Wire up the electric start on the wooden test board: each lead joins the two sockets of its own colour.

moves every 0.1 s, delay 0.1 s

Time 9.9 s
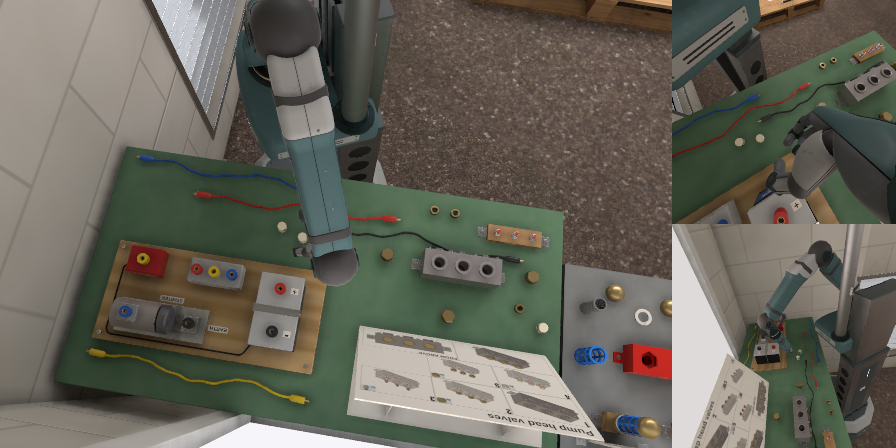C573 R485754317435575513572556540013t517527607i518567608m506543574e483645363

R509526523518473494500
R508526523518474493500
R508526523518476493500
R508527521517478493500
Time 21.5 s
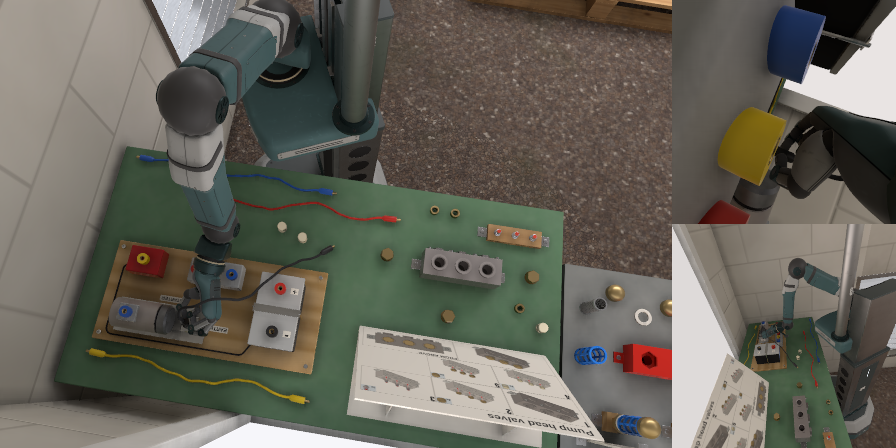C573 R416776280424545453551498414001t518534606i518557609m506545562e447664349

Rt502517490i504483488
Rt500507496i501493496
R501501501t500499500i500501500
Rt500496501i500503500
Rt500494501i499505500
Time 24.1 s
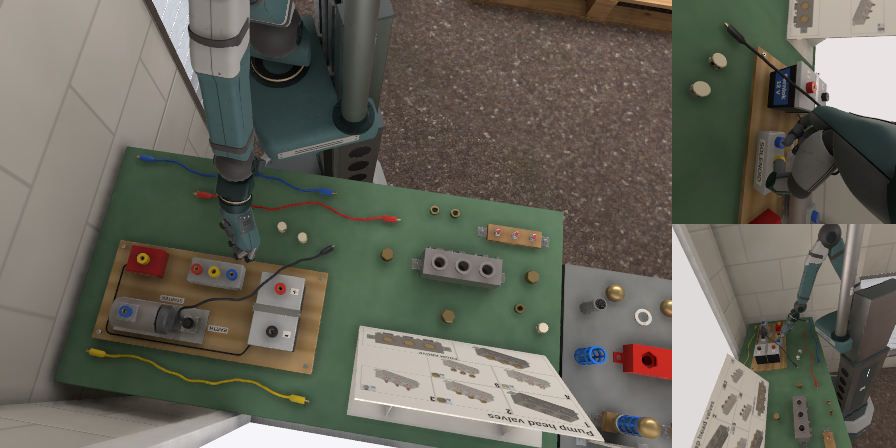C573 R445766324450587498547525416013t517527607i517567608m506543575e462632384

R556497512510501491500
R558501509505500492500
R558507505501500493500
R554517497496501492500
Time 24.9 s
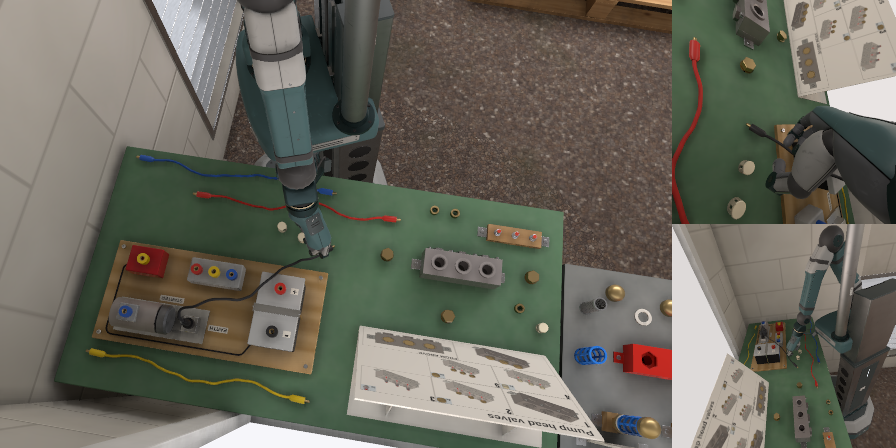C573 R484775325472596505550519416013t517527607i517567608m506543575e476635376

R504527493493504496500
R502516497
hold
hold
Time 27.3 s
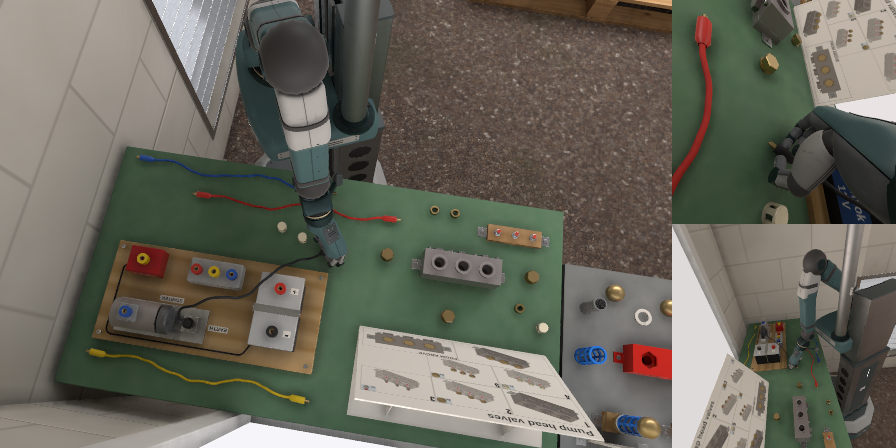C573 R493793323475597493556509418004t517531607i518557609m506543575e484651358

Rt503522488i505481486m500500497
Rt503520489m500500497
R500497500t503520489i504480487m500500497
R500493500m500500497
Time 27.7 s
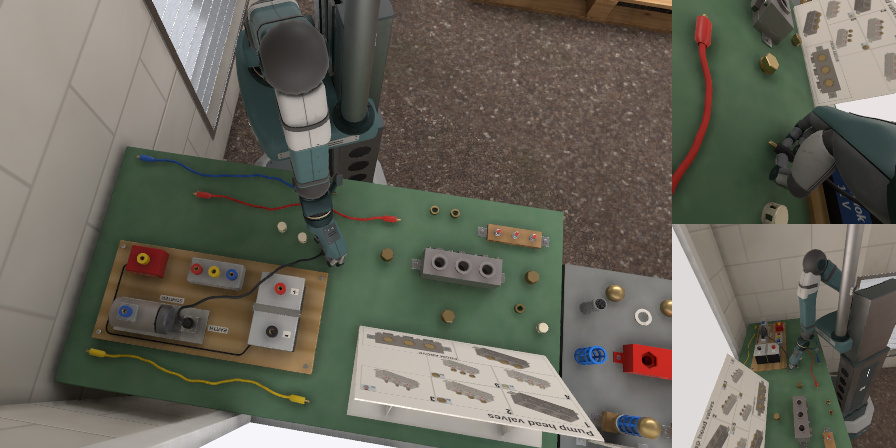C573 R493793323475597493556509418000t518535605i519556607m506543571e484651358

R500488500m500500497
R500485500m500500497
R500482501
R500482501i505480485m500500497
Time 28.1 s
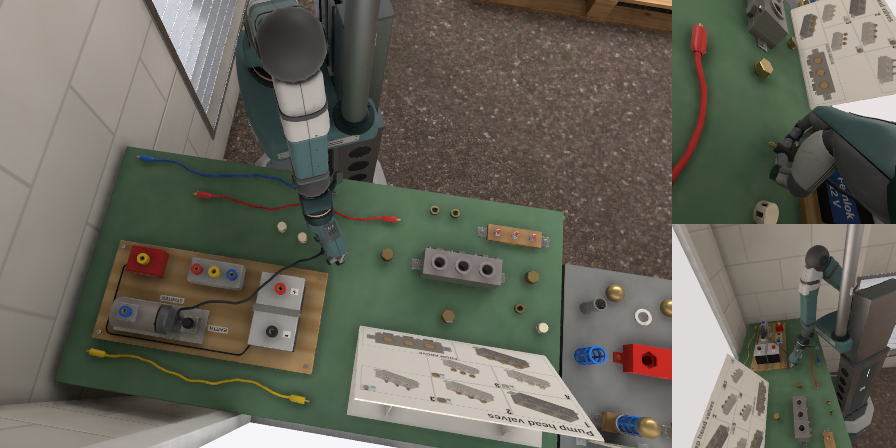C573 R493788323475597493556509418000t518535605i519556608m506544567e483647361

R500487500
R500495500
Rm500501498
hold
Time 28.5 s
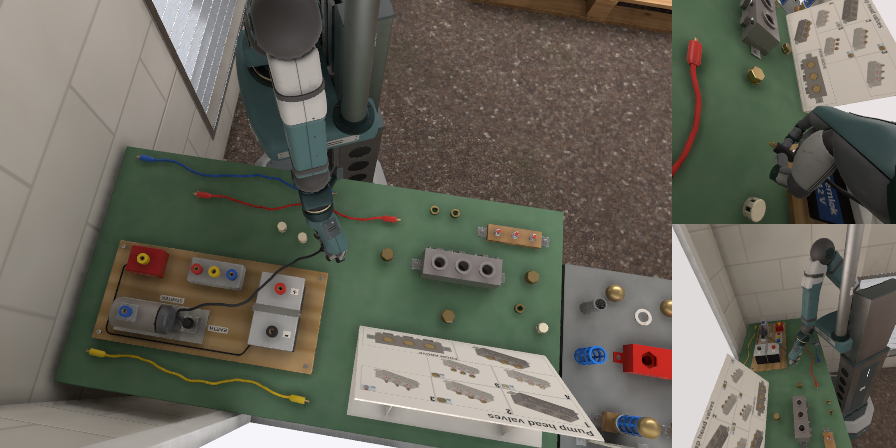C573 R493783323475597493556509418000t518535605i519556608m506544565e482643366

R500499500499499500500
R499489496498497502500
R497476492497495503500
R494467484494493505500
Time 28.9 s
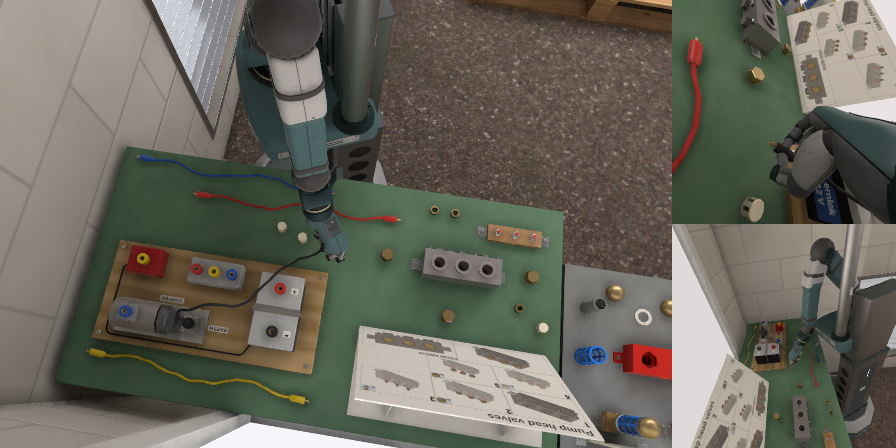C573 R493782322474596492558508419000t518535605i519556608m506545563e482642367

R490463476490490508500
R483465468486488511500
R478470465483488513500
R474475463480488515500
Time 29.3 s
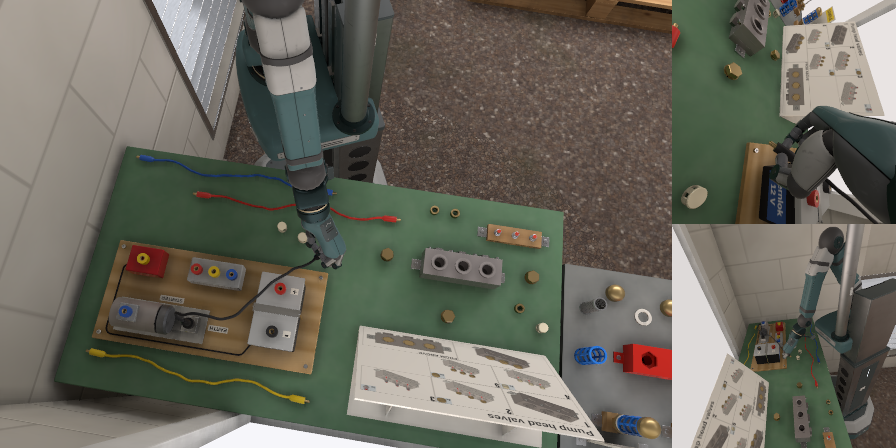C573 R488767312466591475567505426000t518535605i519556608m506545563e477635377

R471479462477490517500
R470483461475492517500
R471485461475494518500
R474487462476496517500
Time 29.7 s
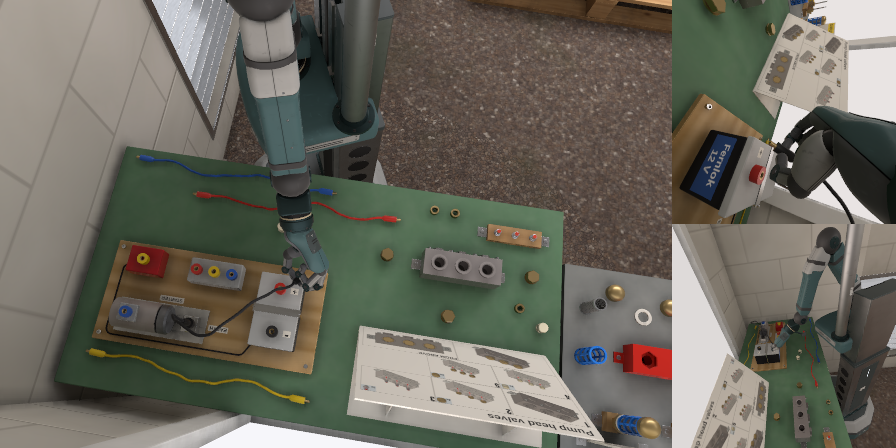C573 R476757296453568444577501436000t518535605i519556608m506545563e474636375

R477489464478497515500
R482494465481499513500
R486500467484499511500
R492508476488500508500
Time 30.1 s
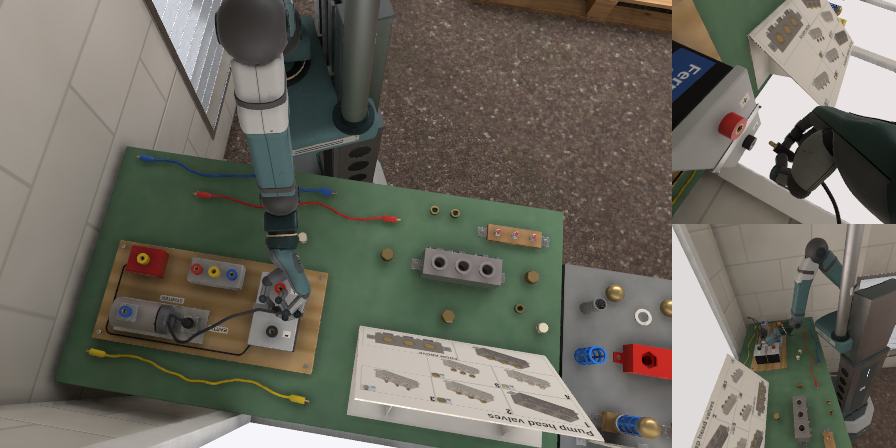C573 R467751281444539427580501440000t518535605i519556608m506545563e471644363

R496514487492500505500
R499511496
R500505499498500501500
hold
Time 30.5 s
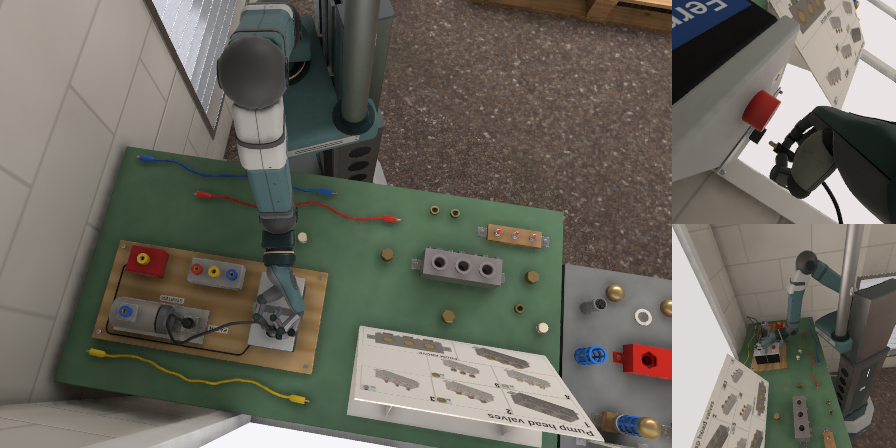C573 R464754273441522422580500440000t518535605i519556608m506545563e470653353

hold
R500502499498500498500
R500504498496501496500
R500505498
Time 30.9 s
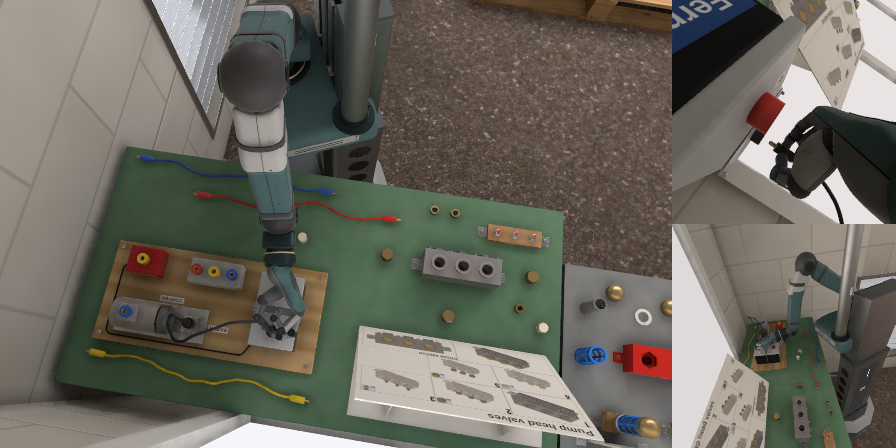C573 R464755272441521422580499440000t518535605i519556608m506545563e470655352

R500505499
R500505500
R500506500
R500506500
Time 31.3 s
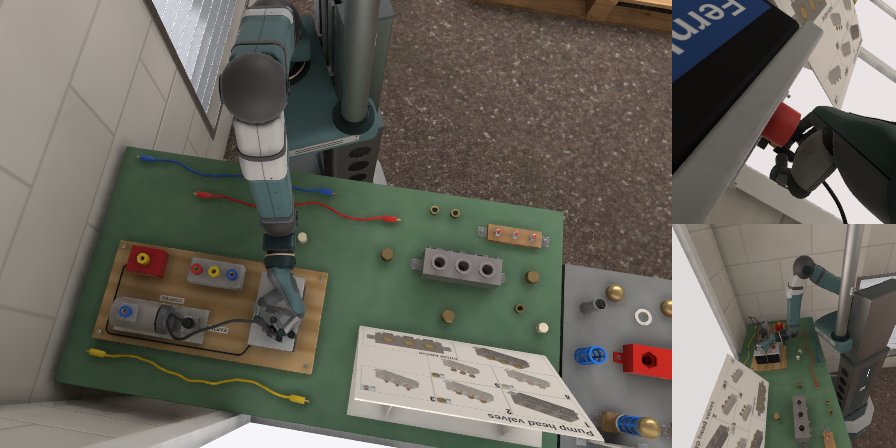C573 R464757272442520421580495440000t518535605i519556608m506545563e470658350

R501506501
R501506501
hold
R500503501500500500500
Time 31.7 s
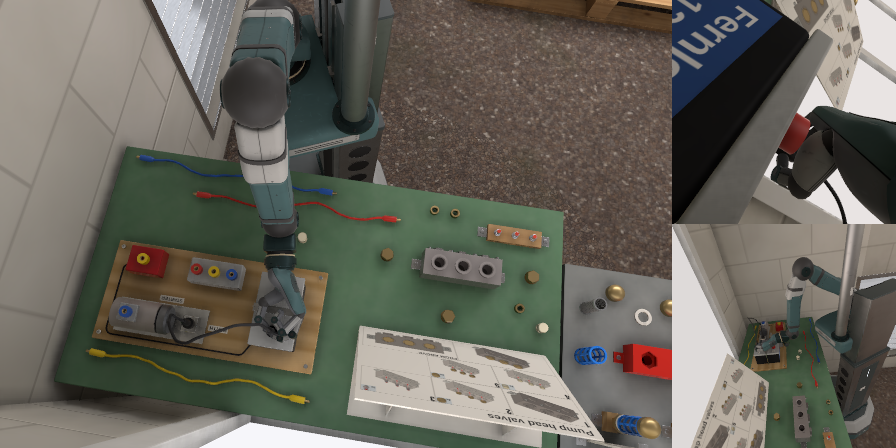C573 R464758272442520421580495440000t516535605i519556608m506545563e470659348

hold
hold
R500506501
R500509502
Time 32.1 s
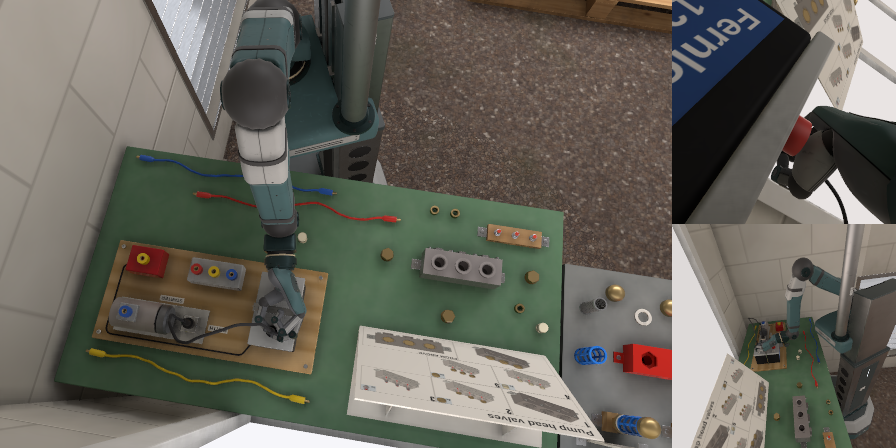C573 R464759272442520421580494440000t516535605i519556608m506545563e470659348

R500512502
R499513502
R499510501
hold
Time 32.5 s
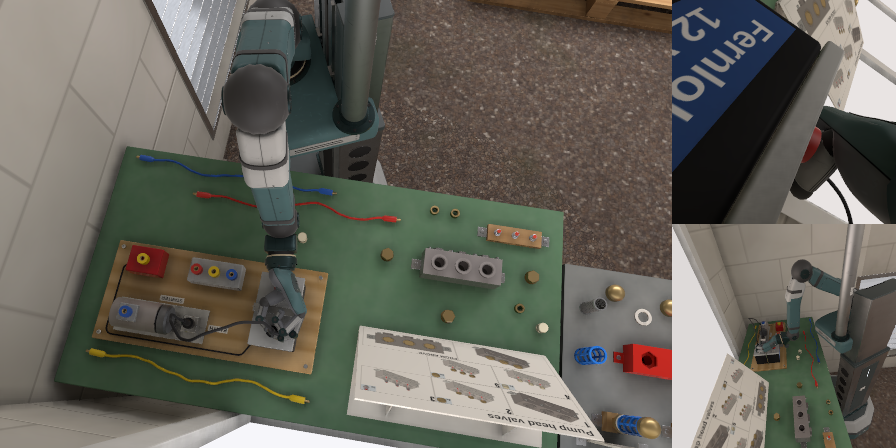C573 R464761272442519421580494440000t515536605i518557608m506545563e470661347

hold
R499505501
R499501501
R499499501
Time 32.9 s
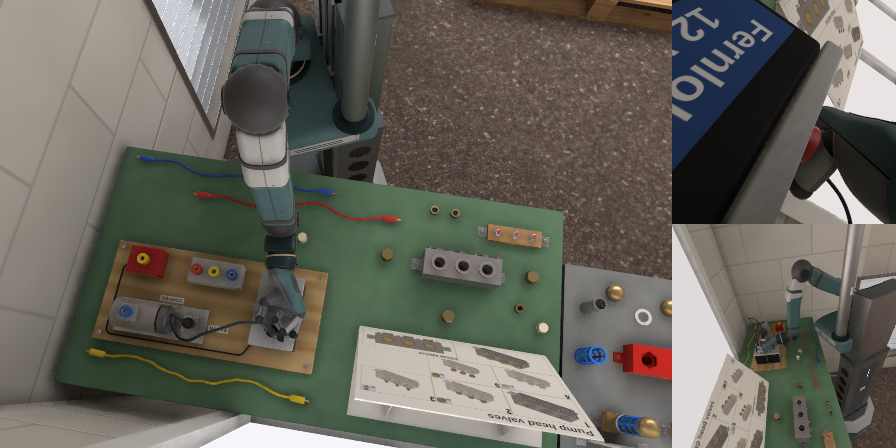C573 R464760272442520421580494440000t515536605i518557608m506545563e470661347

R499498501
hold
R500499501
hold
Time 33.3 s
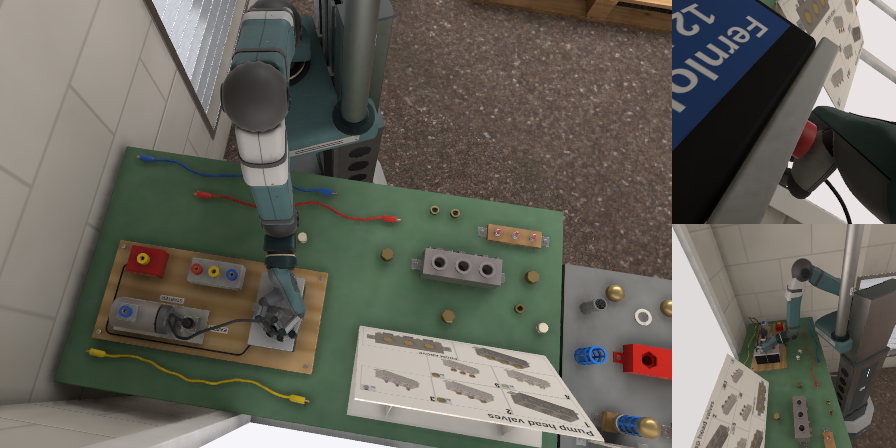C573 R464760272442520421580495440000t517535605i519556608m506545563e470660348

hold
R500500501t501510495i502489494
R500501501t499500500i500499500
Rt500498500i500502500
R501501501t501495501i500503499
R503499507t500490501i499510498m500499503
R505497515500499500500t500489501i499511498m500500506
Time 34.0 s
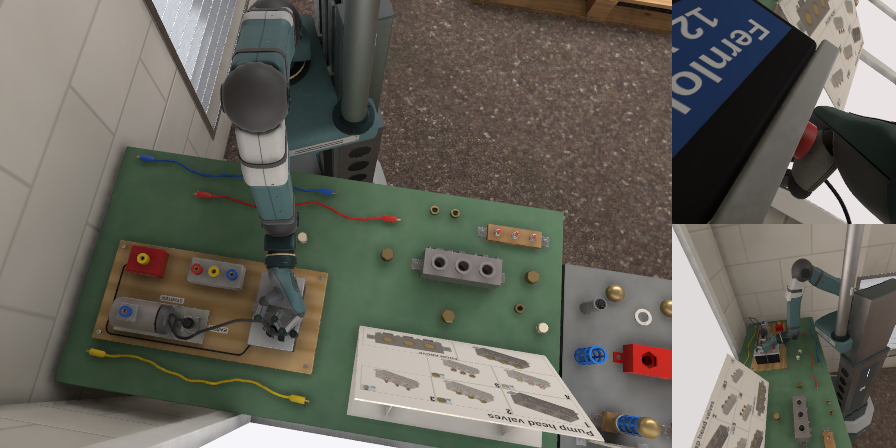C573 R464760272442520421580495440004t517533606i518559609m506545563e470660348

R505494524500499500500t500495500i499509499m500498507
R504493531500499500500i500502501m500500506
R502493532500499500500t500502500i500499501m500500505
R501494528
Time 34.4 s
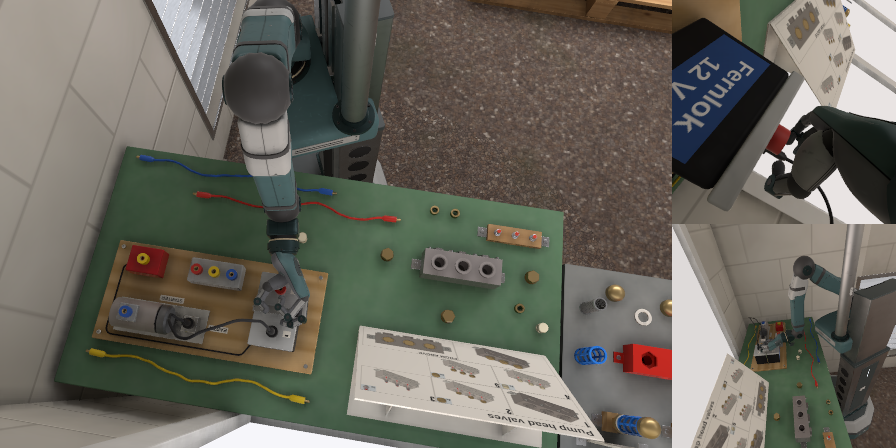C573 R466758280443520420581495441017t517524606i517570607m506543569e471657350

R500496517m500500503
hold
hold
hold
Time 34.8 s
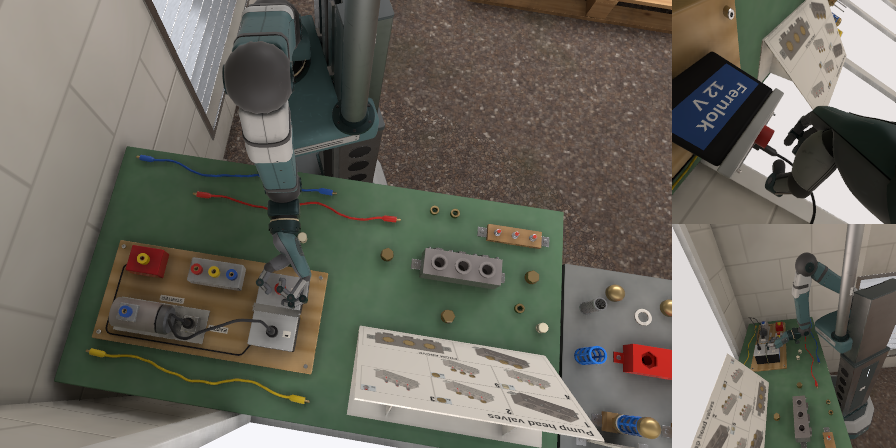C573 R467756289444520420581495442015t517526606i517568608m506543574e472655352

R500492500
R500484500t500502499i500497499m500500499
R500478501t500500499i500499500m499500500
R500477501t500503499i500496499m500500499
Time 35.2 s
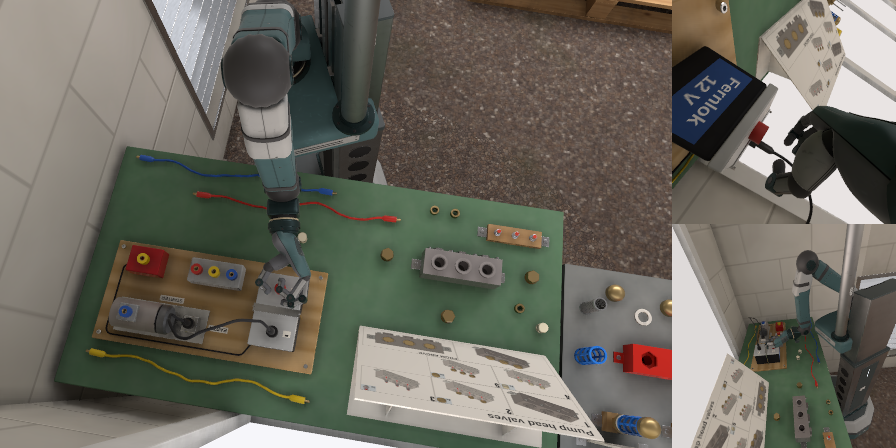C573 R467753289444520420581495442014t517526606i517568608m506543574e472652355

R500479500t500500501i500500501m500500501
R500483500t500500501
R500491500m500500501
R500497500i500501500
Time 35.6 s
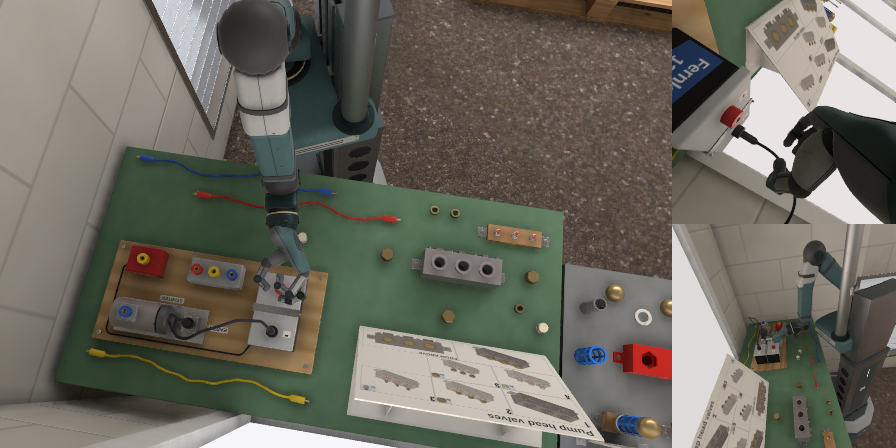C573 R467745289444520420581495442012t517527606i517566608m506543574e471644363

hold
hold
B499500500
B493500500
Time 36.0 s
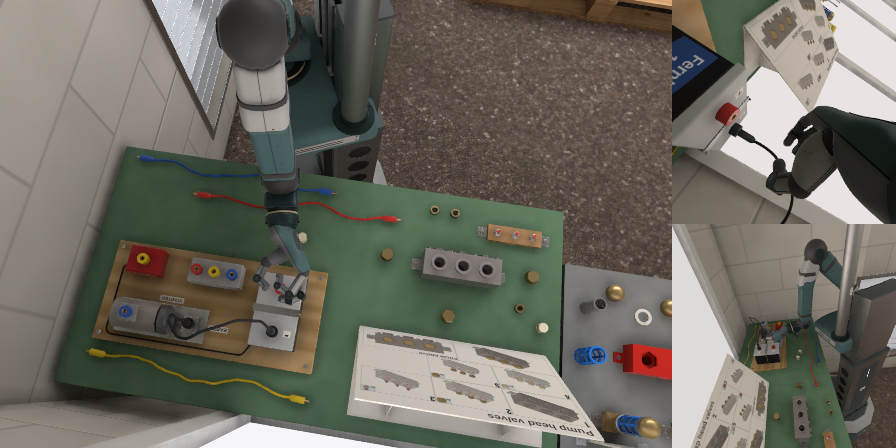C573 R467744289444520420581495442013t517527606i517567608m506543575e471644363

R500500500 B481500500
B466500500
B454500500
B445500500
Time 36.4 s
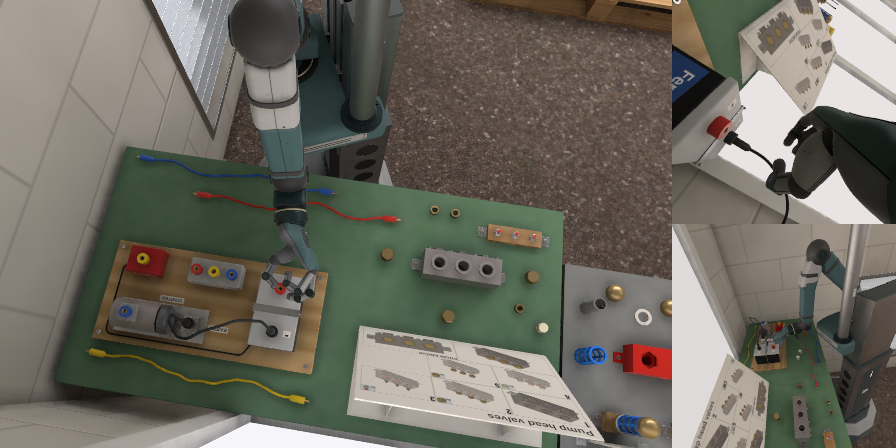C573 R473744291444520420581495442013t517527607i517567608m506543575e479644365

B439500499
B436500499
B438500499
B443500499
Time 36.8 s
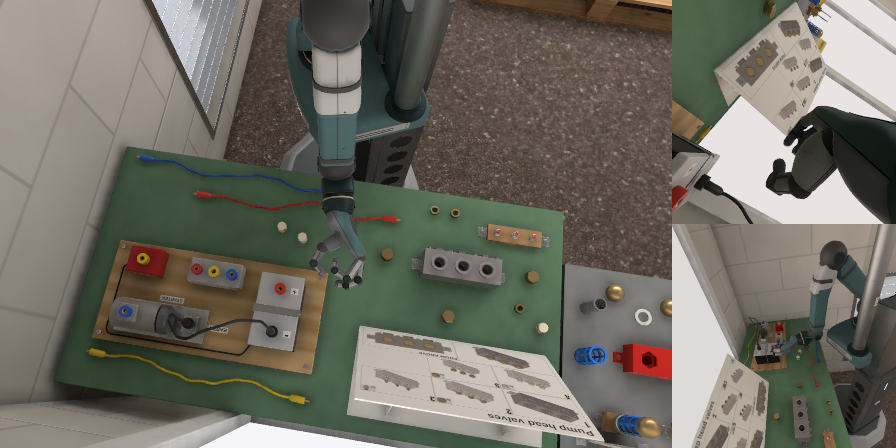C573 R498744297444520420581495442013t517527606i517567608m506543575e502644371

B451500499
B462500500
B474500500
B488500500
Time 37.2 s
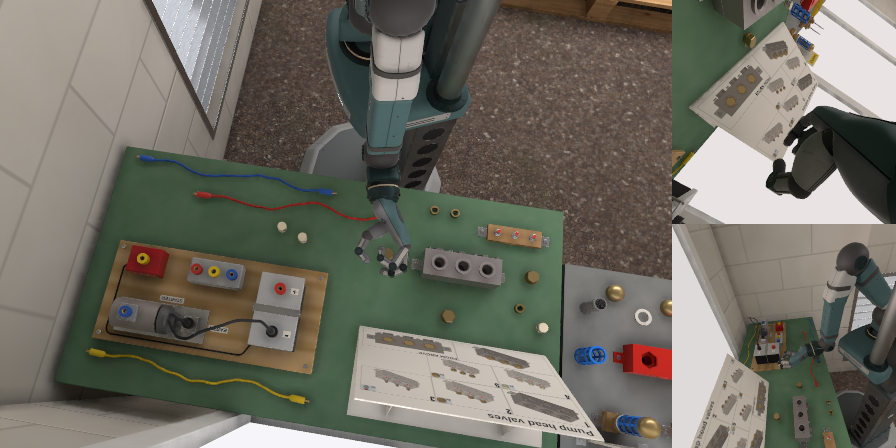C573 R518744302443520420581495441013t517527606i517567608m506543575e523644376

hold
hold
hold
hold
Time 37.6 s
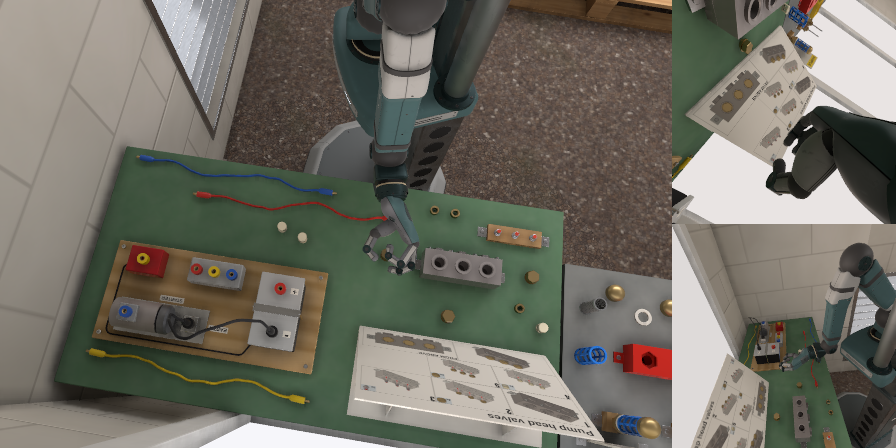C573 R520744303443520420581495441013t517527606i517567608m506543575e526644377

hold
hold
R489505496501503496500
R478510492502506492500
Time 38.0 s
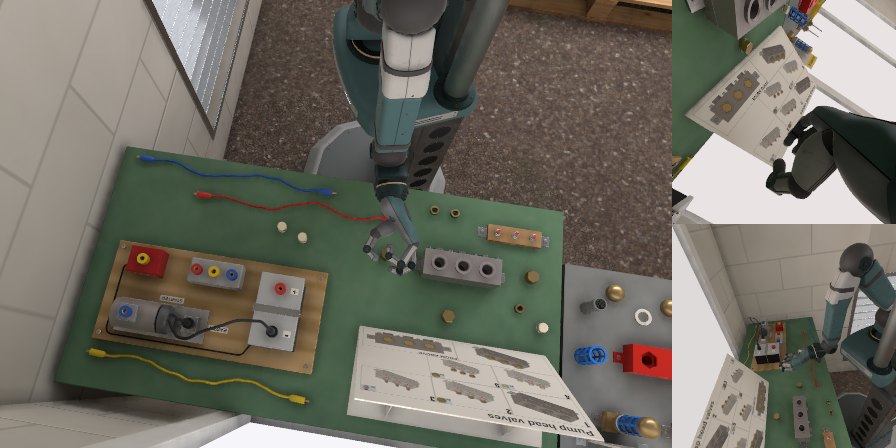C573 R520744303443520420581495441013t517527606i517567608m506543575e526644377

R471514488503509488500
R469514486503510485500
R468514483504511482500
R468514479505512479500
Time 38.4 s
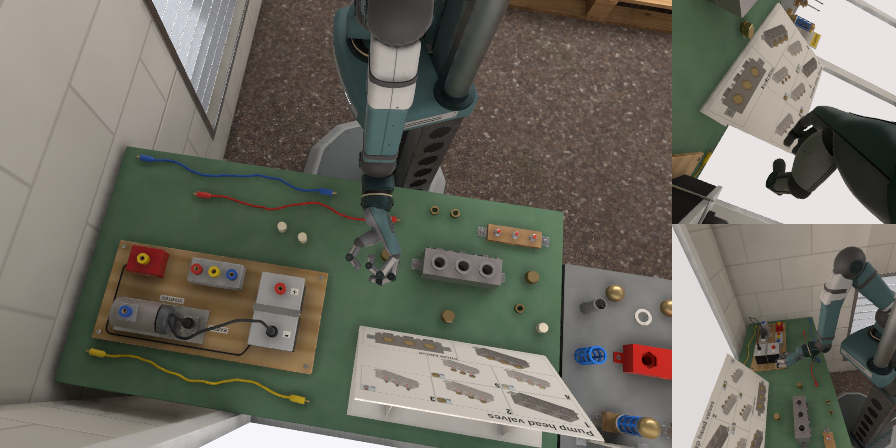C573 R510750299439532428572484432013t517527606i517567608m506543575e520647374

R469514473505512476500
R471513469506513474500
R476511465507512474500
R480510461508512473500
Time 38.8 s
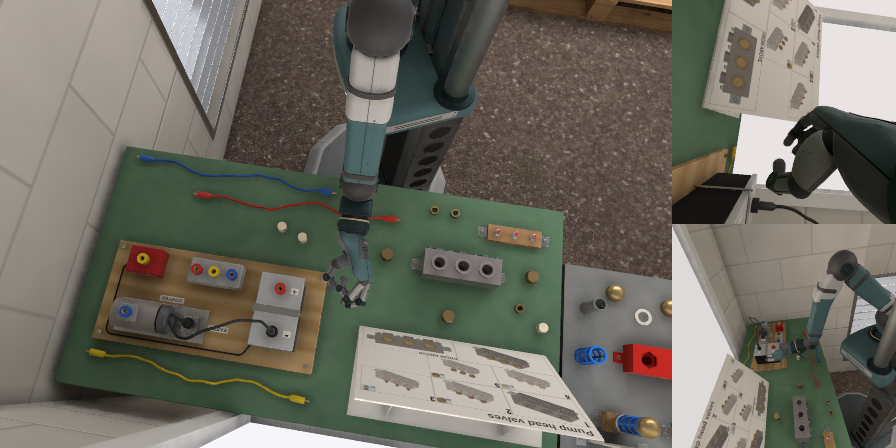C573 R497757289443557441551468420013t517527606i517567608m506543575e514649371

R485509457509512473500
R488507456509512474500
R490507455510513475500
R489509456511514475500
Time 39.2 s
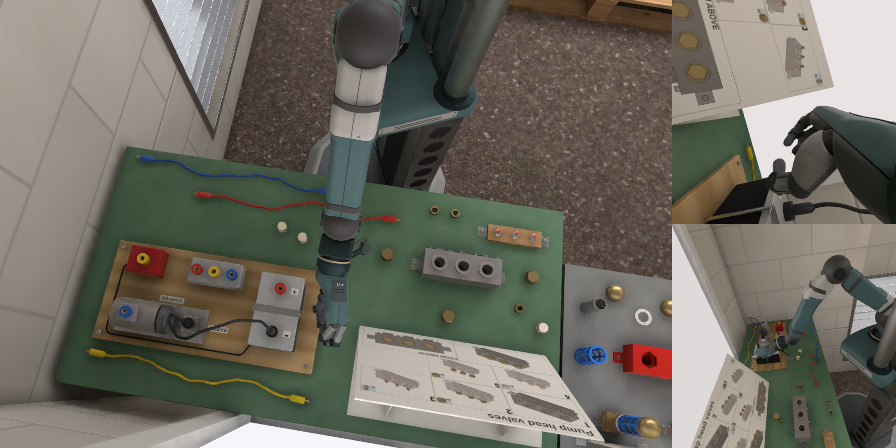C573 R490762272461582458521463409013t517527606i517567608m506543575e511654368

R486512457512515477500
R482515460512516479500
R479517466511515482500
R478520471510515484500
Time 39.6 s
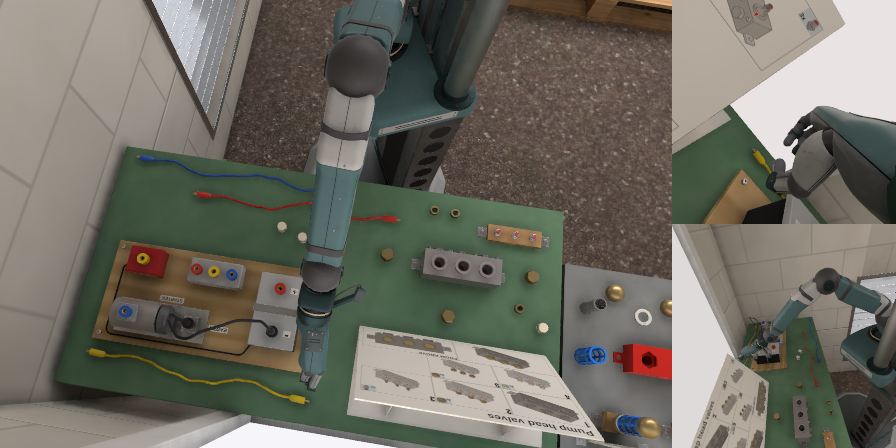C573 R484767255485596478490477403013t517527606i517567608m506543575e507665360

R479523477510514487500
R481525482509512489500
R486524489506509492500
R491521494503506495500
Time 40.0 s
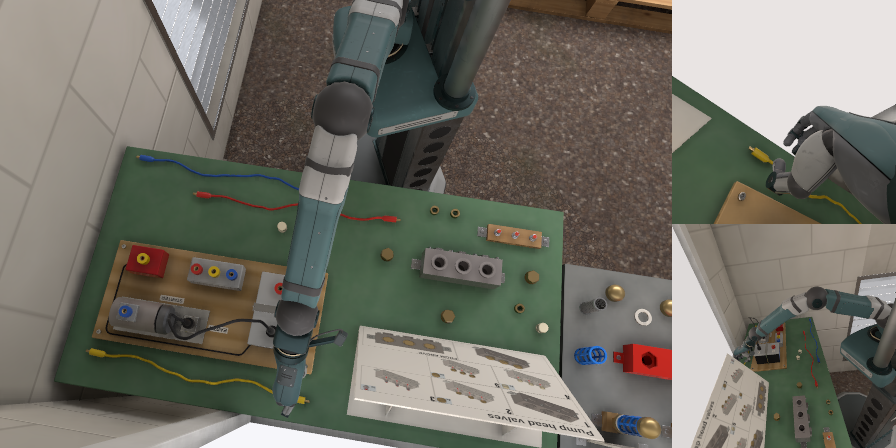C573 R476777246503600494468495406013t517527606i517567608m506543575e501684353

R496512498501503498500
R498504499
hold
hold
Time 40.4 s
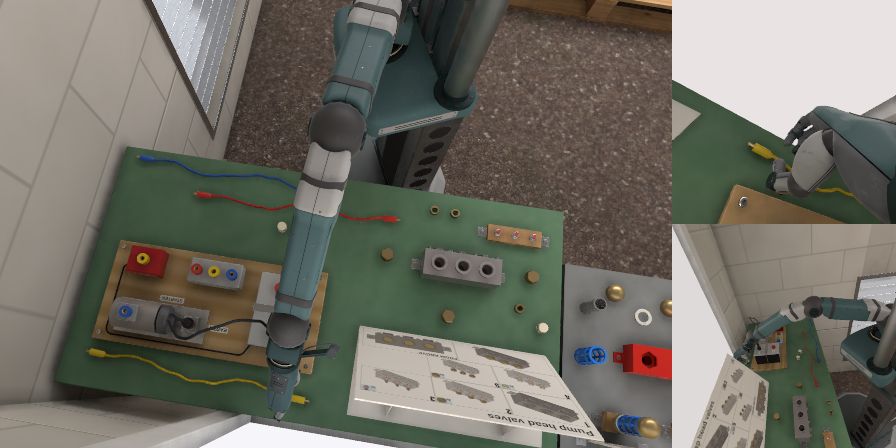C573 R473783245507600497462500408013t517527606i517567608m506543575e500693351

hold
hold
R504506496499503498500
R508514493498505495500
R509521492498506495500
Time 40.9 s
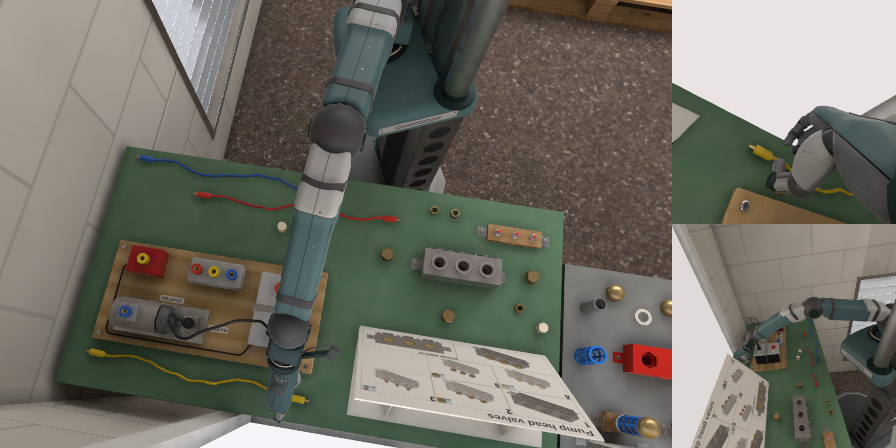C573 R474784243509599496460500409013t517527606i517567608m506543575e500694351

R507521493498505496500
R504519497499503497500
R502514499
R501508500
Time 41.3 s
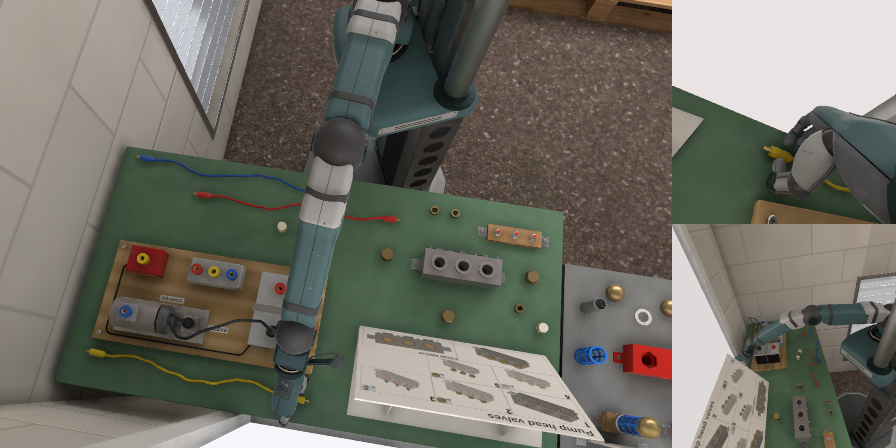C573 R477793241514599493454501411013t517527606i517567608m506543575e501702349

hold
hold
hold
Rt501505500i501495500
hold
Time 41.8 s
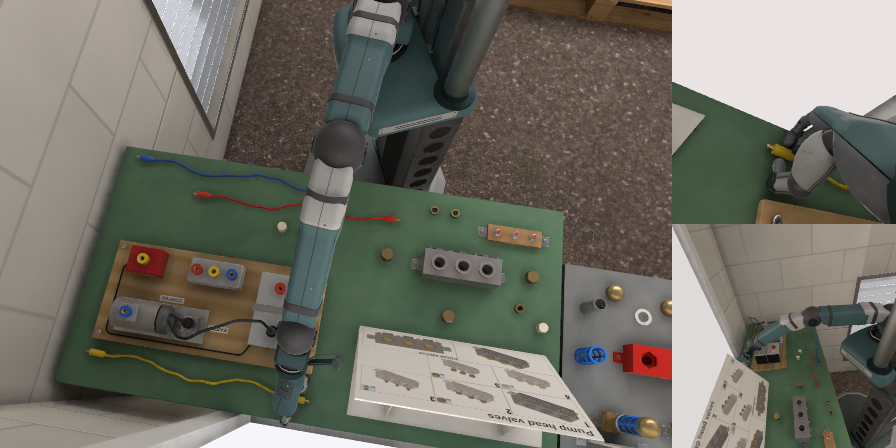C573 R477794241514599493454500411013t517527606i517567608m506543575e501704349

Ri500495500
Rt500502500i500495500
Ri500495500
Rt500497500i501495500
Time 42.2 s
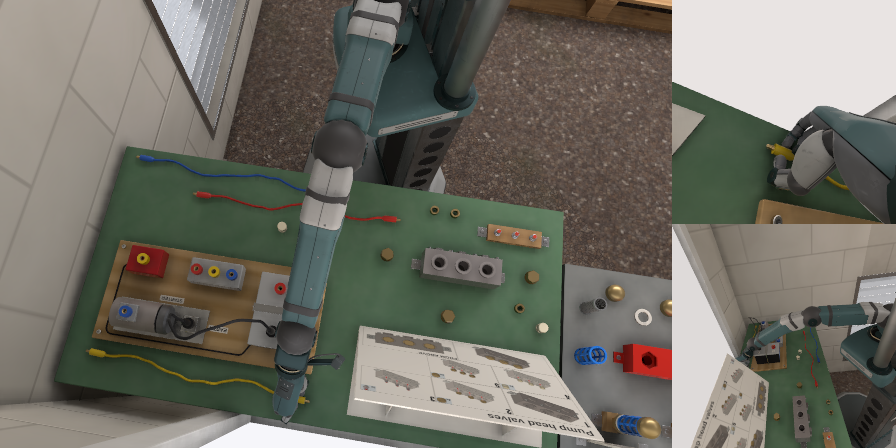C573 R477794241514599493454500411005t518532607i518561608m506543575e501704349

Rt500498500i500499500
Rt500507496i501493495m500500498
Rt502517492i503486490m500500497
Rt503523487i505480486m500500497
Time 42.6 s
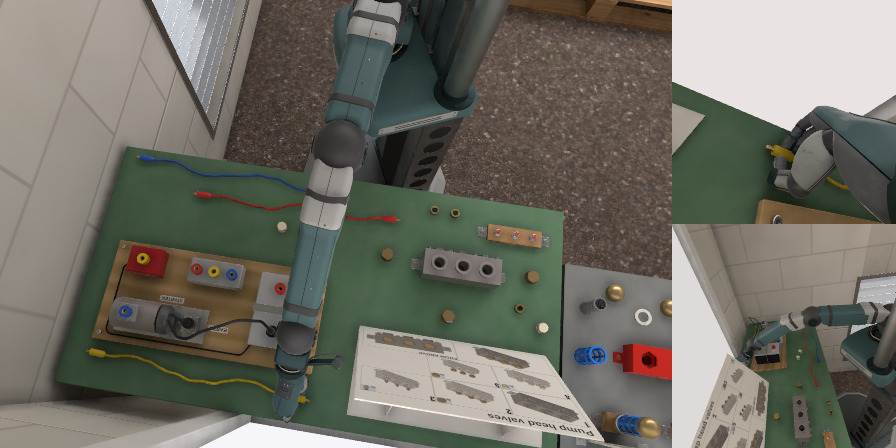C573 R477794241514599493454500411003t518532606i519557607m506543574e501704349

R500498500t502520489i504482489m500500497
R500495500t502520489i504481489m500500497
R500490500m500500497
R499486500i504481487m500500497
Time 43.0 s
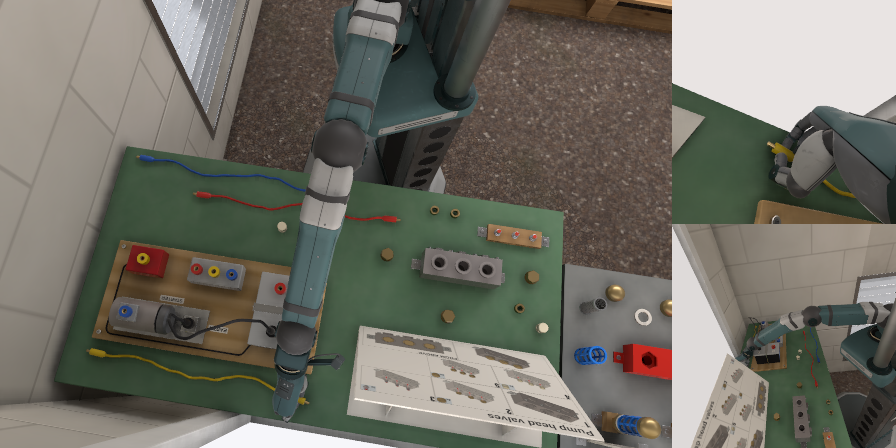C573 R477793241514599493454500411000t519535606i519556607m506543570e501704349

R499482500m500500497
R500481501
R500484501m500500497
R500492501
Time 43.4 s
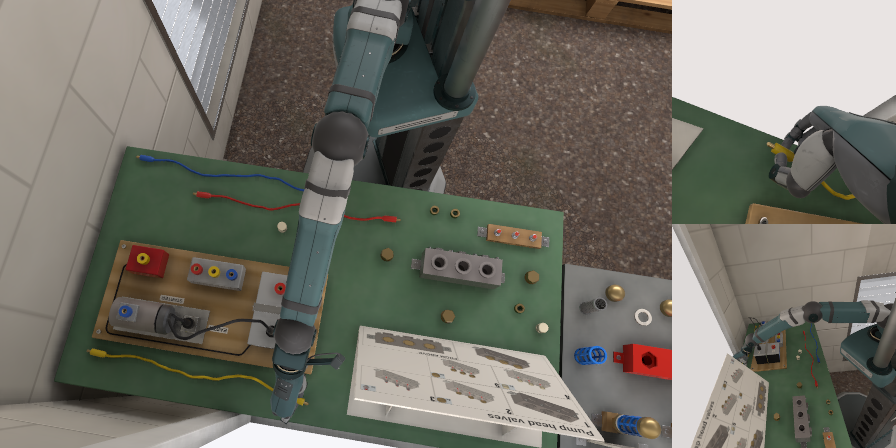C573 R477786241514599493454500411000t519535606i519557607m506543567e501698349

hold
Rm500501498
R500500500
R501493500
R502480500499500500500
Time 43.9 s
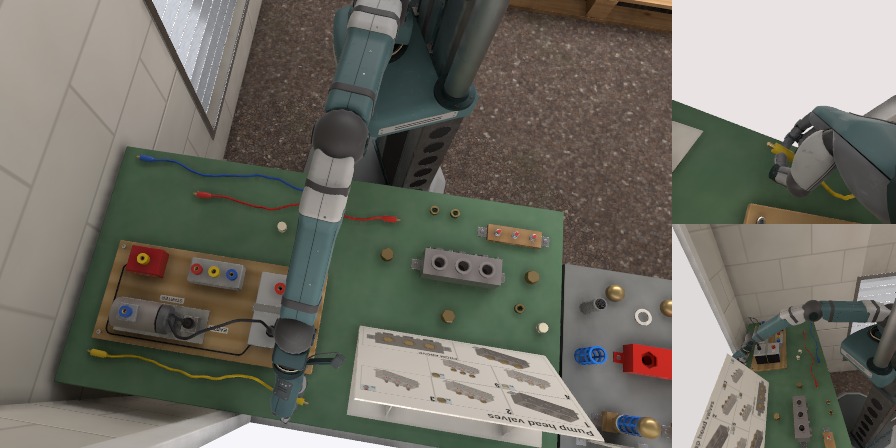C573 R477784241514599493454500411001t519535606i519557607m506544564e501697350

R503465500498499501500
R506454500497499501500
R508448500497499501500
R510446500497498501500
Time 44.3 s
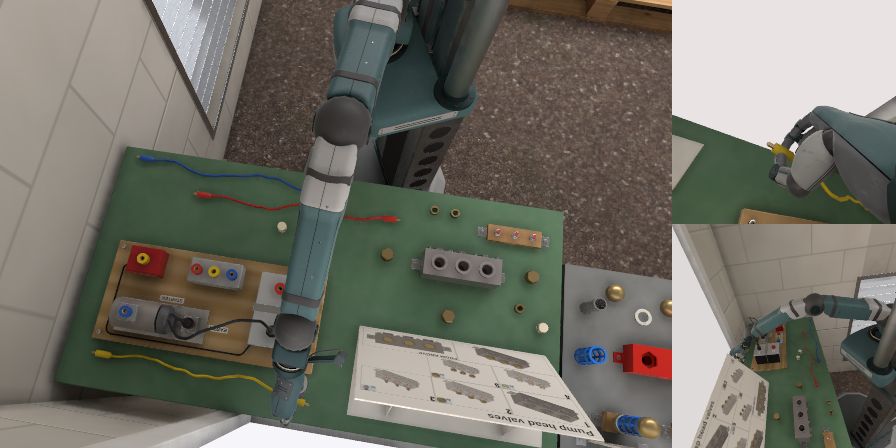C573 R478772241513599491455497411001t519535606i519557607m506544563e502687352

R511445499496498501500
R513446499496498501500
R514446500496498501500
R516446500496498501500
